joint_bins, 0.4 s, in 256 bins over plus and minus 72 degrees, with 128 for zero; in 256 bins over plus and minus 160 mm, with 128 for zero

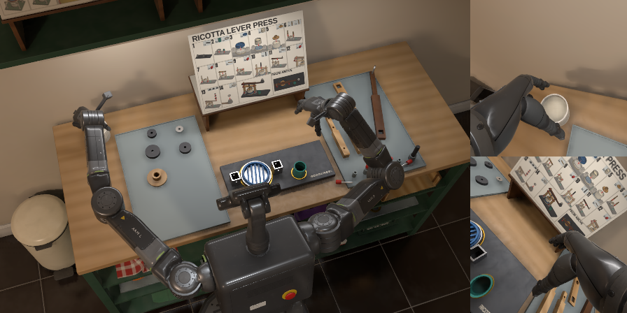R joints 77 66 -22 110 80 -99 18, 487 -358 182, 0 0 -100, 97 26 0, 96, tips 15 -12 123, 21 106 124, 4 106 125, -13 107 122, -28 104 102. L joints 112 31 -94 39 78 -59 57, 794 352 111, 20 -27 -94, -79 -62 1, 96, tips 15 12 123, 24 -103 125, 6 -106 126, -10 -41 66, -21 -39 59. Torso joints 146. Base. Camera -415 263 1708, 48 -18 -86, -34 -94 1

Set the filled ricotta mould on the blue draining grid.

128 128 128 128 128 128 128 255 128 128 128 128 128 128 128 128 128 128 128 128 128 128 128 125 126 128 122 129 131 127 255 128 128 128 128 128 128 128 128 128 128 128 128 128 128 128 127 128 128 128
